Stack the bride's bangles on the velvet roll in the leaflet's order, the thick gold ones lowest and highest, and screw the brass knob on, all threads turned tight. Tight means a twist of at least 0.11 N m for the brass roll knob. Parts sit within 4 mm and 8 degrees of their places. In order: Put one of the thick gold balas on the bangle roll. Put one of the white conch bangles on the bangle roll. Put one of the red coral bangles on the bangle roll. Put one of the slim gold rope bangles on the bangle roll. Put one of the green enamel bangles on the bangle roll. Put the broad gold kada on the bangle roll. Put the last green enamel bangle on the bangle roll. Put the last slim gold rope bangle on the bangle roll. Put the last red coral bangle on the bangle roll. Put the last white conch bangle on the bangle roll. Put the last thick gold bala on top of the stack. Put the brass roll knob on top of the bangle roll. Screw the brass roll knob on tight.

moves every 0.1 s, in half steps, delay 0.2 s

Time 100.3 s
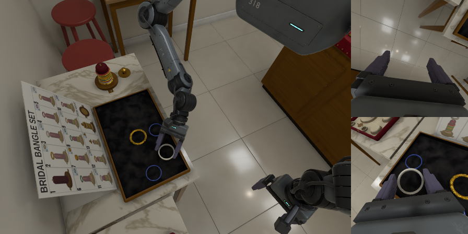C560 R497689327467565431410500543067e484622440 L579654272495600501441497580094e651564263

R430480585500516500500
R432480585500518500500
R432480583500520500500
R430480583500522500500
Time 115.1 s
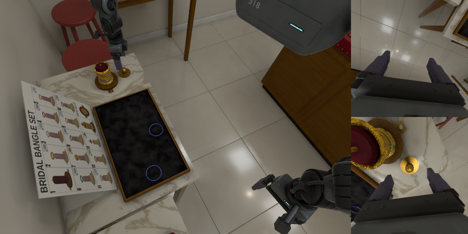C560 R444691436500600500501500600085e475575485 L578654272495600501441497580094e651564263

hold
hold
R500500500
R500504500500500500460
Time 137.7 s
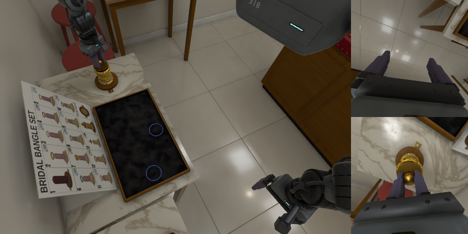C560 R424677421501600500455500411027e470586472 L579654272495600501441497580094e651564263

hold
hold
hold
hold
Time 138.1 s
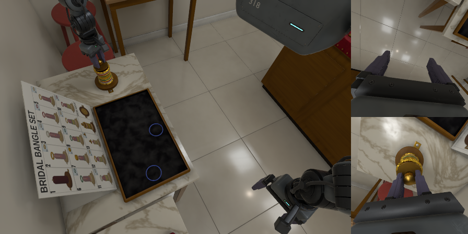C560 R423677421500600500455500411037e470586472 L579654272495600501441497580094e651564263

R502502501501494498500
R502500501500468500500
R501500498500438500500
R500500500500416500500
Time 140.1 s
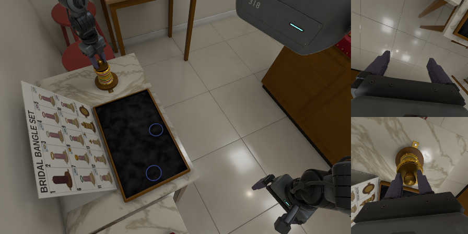C560 R423677421500600500540500592037e468579471 L579654272495600501441497580094e651564263

R500500500500396500500
R499500502500394500500
R500500500500394500500
R500500500500396500500
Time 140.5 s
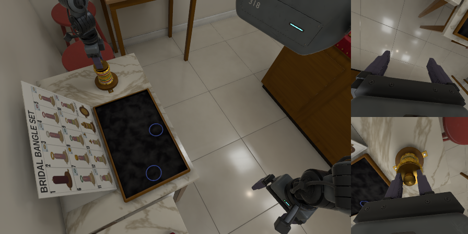C560 R423677421500600500462500592037e468578471 L579654272495600501441497580094e651564263

R500500500500394500500
R500500500500394500500
R500500500500398500500
R500500500500408500500
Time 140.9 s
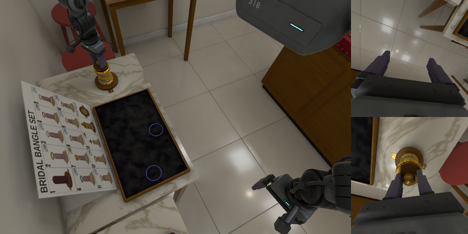C560 R423677421500600500404500528037e467577471 L579654272495600501441497580094e651564263

R500500500500424500500
R500500500501456498500
hold
hold
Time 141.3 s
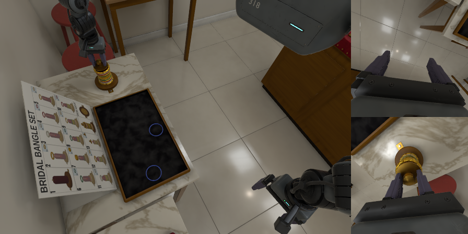C560 R423677421500600500401500484037e467577471 L579654272495600501441497580094e651564263

hold
R500500500500500500479
hold
hold
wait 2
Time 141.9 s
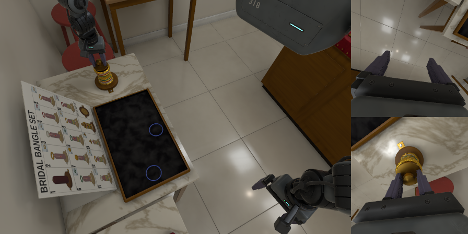C560 R423677421500600500401500483035e467577470 L579654272495600501441497580094e651564263

hold
R498500499499506502500
R498500499499532502500
R498500499499560502500
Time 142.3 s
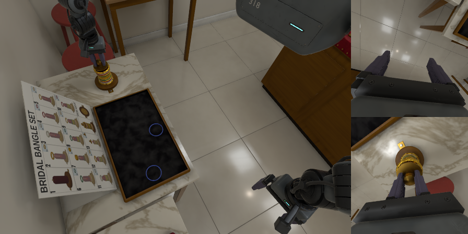C560 R424677421500600500401500485027e467577471 L579654272495600501441497580094e651564263

R498500499499584502500
R498500499499598502500
R498500499499604502500e498496499
R498500499500606500500
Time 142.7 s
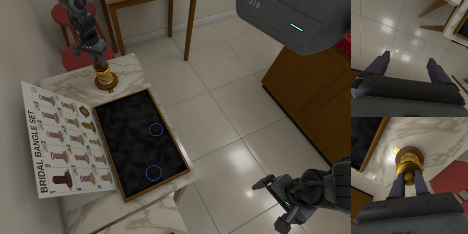C560 R424677421500600500409500542027e467578471 L579654272495600501441497580094e651564263

R498500499500606500500
R498500499502606501500
R498500499502606501500
R498500499502604501500
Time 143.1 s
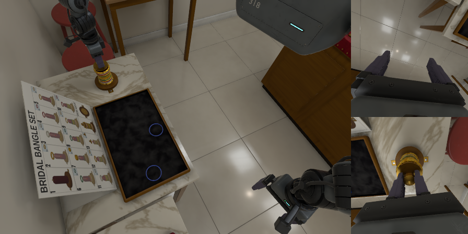C560 R424677421500600500467500594027e467578471 L579654272495600501441497580094e651564263

R498500499502604501500
R498500501502606501500
R498500501502606501500
R498500501502606501500
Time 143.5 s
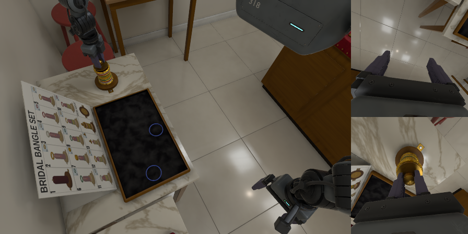C560 R424677421500600500544500590027e468580471 L579654272495600501441497580094e651564263

R498500499502604501500
R498500499502604501500
R498500501500606500500
R498500501500606500500
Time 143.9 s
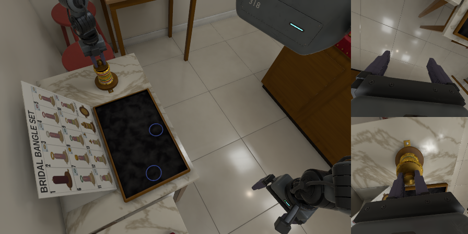C560 R424677421500600500595500531027e469581472 L579654272495600501441497580094e651564263

R498500499500606500500
R498500499500606500500
R498500499500604500500
R498500499500604500500e499502498
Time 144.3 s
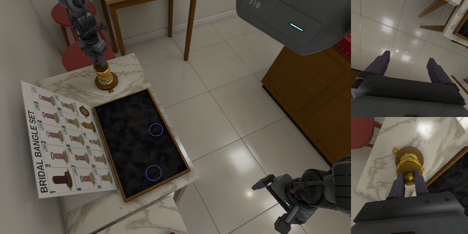C560 R424677421500600500584500445027e469583472 L579654272495600501441497580094e651564263

R498500499500606500500
R498500499500606500500
R500500500500606500500
R498500499500604500500
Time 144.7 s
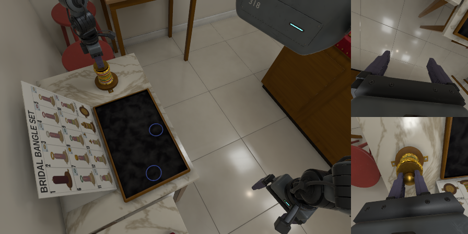C560 R424677421500600500529500404027e470584472 L579654272495600501441497580094e651564263

R500500500500594500500
R500500500500576500500
R500500500500544500500
R500500500500516500500
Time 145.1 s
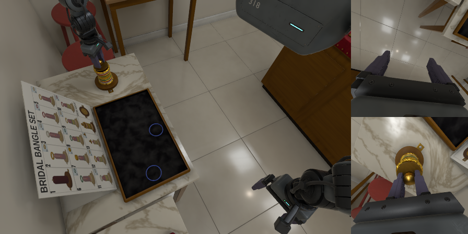C560 R423677421500600500459500409028e470586472 L579654272495600501441497580094e651564263

hold
hold
R500500500500500500517
hold
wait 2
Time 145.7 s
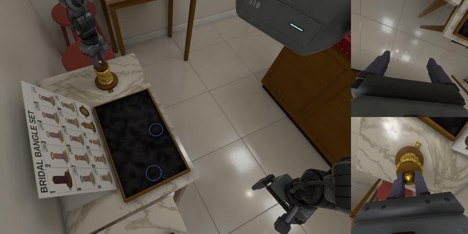C560 R423677421500600500456500410027e470586472 L579654272495600501441497580094e651564263

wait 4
R500500500500500500493
hold
hold
hold
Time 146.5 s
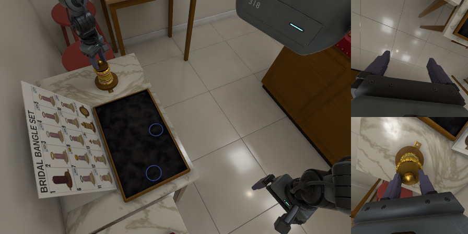C560 R423677421500600500456500410044e470586472 L579654272495600501441497580094e651564263

hold
hold
R501500498500484500500
R501500498500456500500
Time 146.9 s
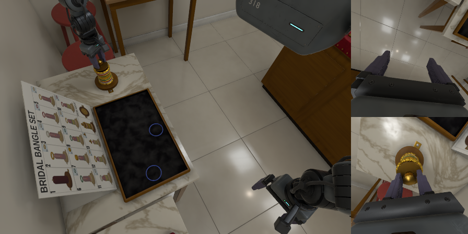C560 R423677421500600500456500410037e470586472 L579654272495600501441497580094e651564263

R500500500500430500500
R499500502500412500500
R500500500501402498500
R500500500501400498500
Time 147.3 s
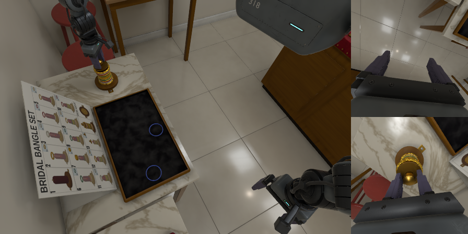C560 R423677421500600500503500400037e470585472 L579654272495600501441497580094e651564263

R500500500500406500500
R500500500500418500500
R500500500500442500500
R500500500500474500500
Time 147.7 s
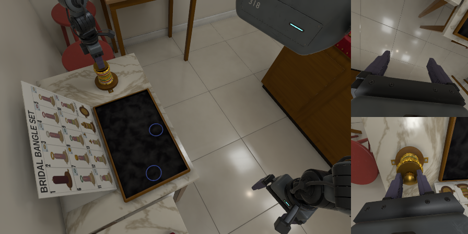C560 R423677421500600500566500425037e469584471 L579654272495600501441497580094e651564263

hold
hold
R500500500500500500479
hold
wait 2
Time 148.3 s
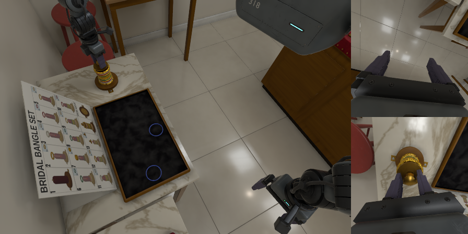C560 R424677421500600500575500433037e469584471 L579654272495600501441497580094e651564263

hold
hold
R498500499500506500500
R498500499500530500500
R498500499499560502500e499496502
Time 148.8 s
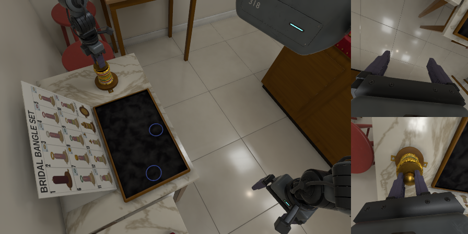C560 R424677421500600500574500433027e469584471 L579654272495600501441497580094e651564263

R499500502500582500500
R499500502500596500500
R502500501500602500500
R502500501500600500500
